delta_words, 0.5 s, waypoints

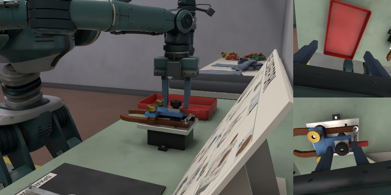R 76 182 685, 0 100 0, 96 1 -29, 44. L 145 63 997, 0 100 0, -40 0 -92, 110. Base. Camera 294, 0 24 97, 100 2 0

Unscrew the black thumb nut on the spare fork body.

R up 1 close 23 B500500500
